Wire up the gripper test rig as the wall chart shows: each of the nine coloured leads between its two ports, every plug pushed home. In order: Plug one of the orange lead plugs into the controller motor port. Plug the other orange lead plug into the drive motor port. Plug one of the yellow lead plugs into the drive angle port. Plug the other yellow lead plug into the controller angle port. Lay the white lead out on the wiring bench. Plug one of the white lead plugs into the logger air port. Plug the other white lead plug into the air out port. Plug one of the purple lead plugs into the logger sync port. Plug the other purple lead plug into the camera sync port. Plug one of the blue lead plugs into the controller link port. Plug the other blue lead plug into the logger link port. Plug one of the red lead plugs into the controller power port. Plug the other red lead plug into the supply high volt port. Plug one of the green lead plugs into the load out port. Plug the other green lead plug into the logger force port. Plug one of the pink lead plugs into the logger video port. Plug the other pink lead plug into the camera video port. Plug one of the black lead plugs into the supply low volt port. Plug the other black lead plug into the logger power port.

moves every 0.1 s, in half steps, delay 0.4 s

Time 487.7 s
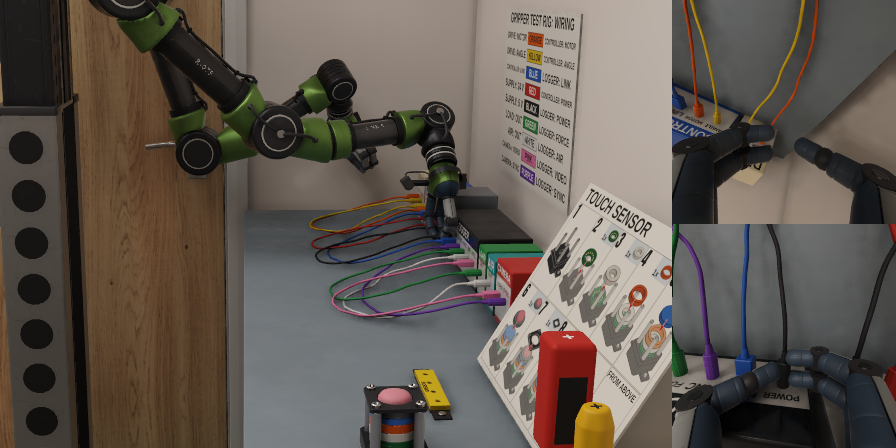C514 R553623717500599489478510597005t500488628i512510630m488510630e468568708 L517606812544590501461518590019t500518630i512483631m488483631e423593793

Rt500513491
Rt500513492 Lt500504500i500496500m500496500
R492496497500500496500t500509495i500493496m500493496 Lt500506500i500494500m500494500
R490494497503500490500t500501499i500500498m500500498
R484484497508500481500t500496501i500505500m500505500
R472474495515500473500t500495501i500506500m500506500
R453460492521500468500t500494502i500506501m500506501
R431450489528500462500t500497501i500503500m500503500
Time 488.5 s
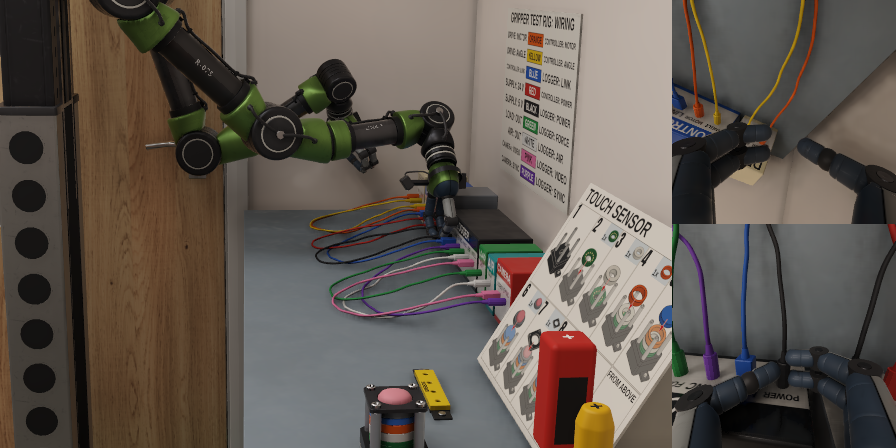C514 R553623717501599490478510597005t500488628i512510631m488510631e468568708 L517606812544590501461518590027t500523630i512479631m488479631e423593793

R403440485532506461500i500501500
R379434485538512459500
R363426483540520460500
R357424482540526462500
R365426483537528467500
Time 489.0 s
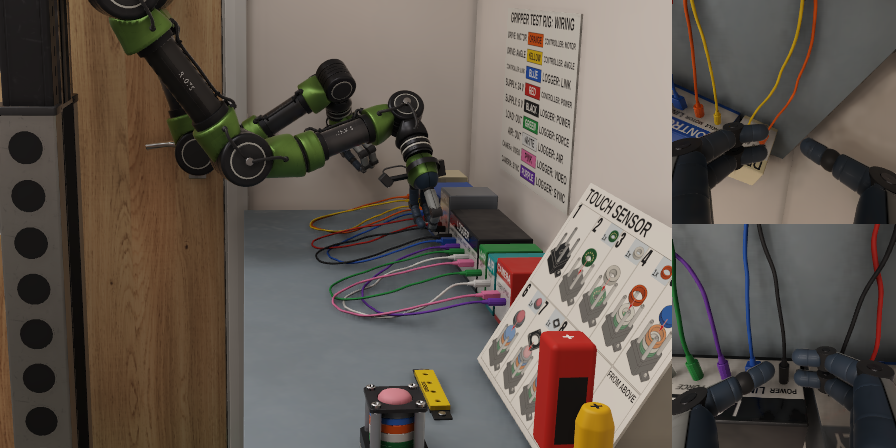C514 R545617717520598502479503598017t500482630i512516630m488516631e455580702 L517606812544590501461518590030t500524630i512477631m488477631e423593793

R381434487535528473500
R408448491528522481500
R434462494519516486500
R462478496513508493500
hold
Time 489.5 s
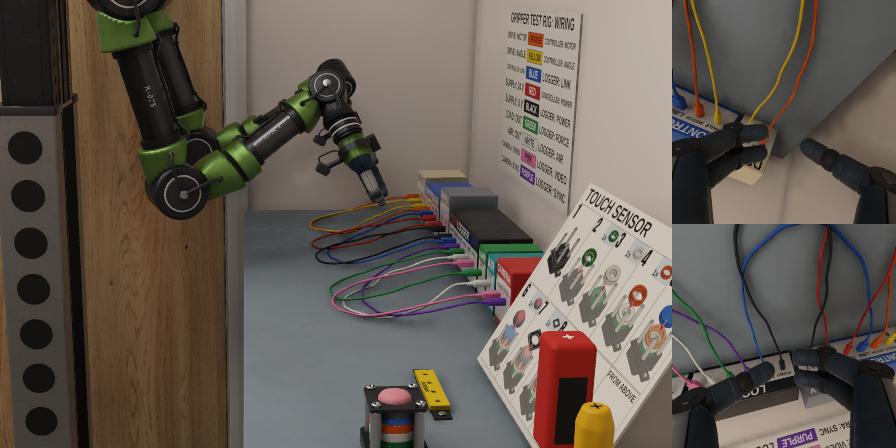C514 R518601714549584522493479598017t500482630i512516630m488516630e422595690 L517606812544590501461518590030t500524630i512477631m488477631e423593793

R492496499
hold
hold
hold
hold
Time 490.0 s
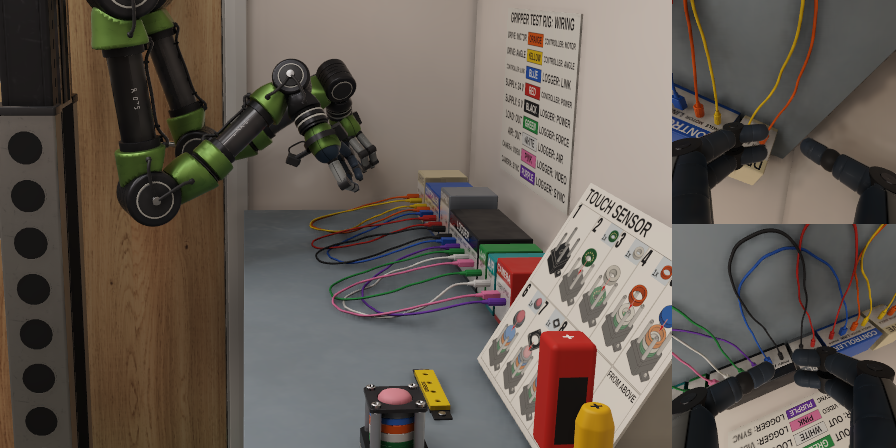C514 R510596713556579526498470595017t500482630i512516630m488516630e414596686 L517606812544590501461518590030t500524630i512477631m488477631e423593793

hold
hold
hold
hold
hold
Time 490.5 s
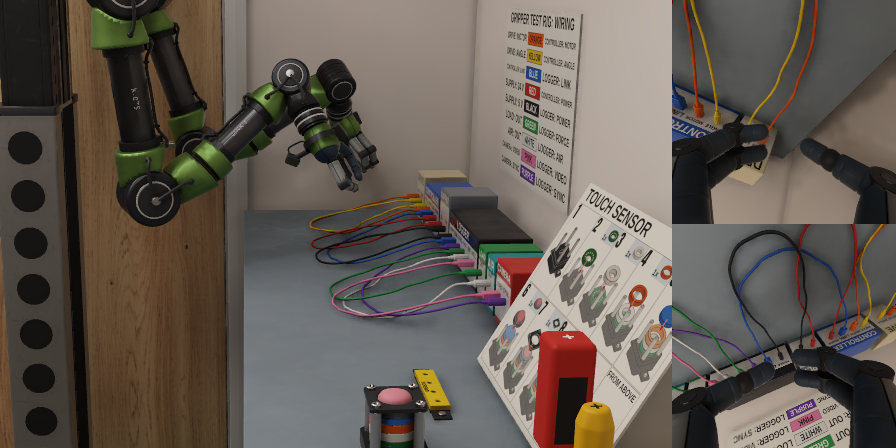C514 R510596713556579526498470595017t500482630i512516630m488516630e414596686 L517606812544590501461518590030t500524630i512477631m488477631e423593793

hold
hold
hold
hold
hold
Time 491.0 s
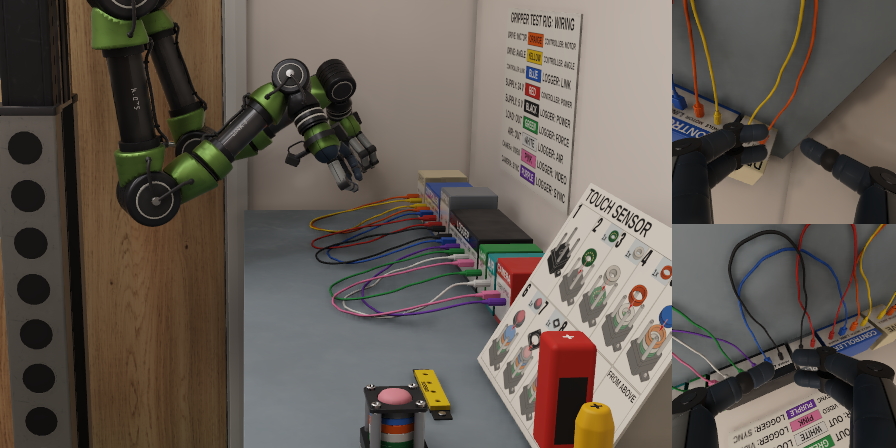C514 R510596713556579526498470595017t500482630i512516630m488516630e414596686 L517606812544590501461518590030t500524630i512477631m488477631e423593793

done
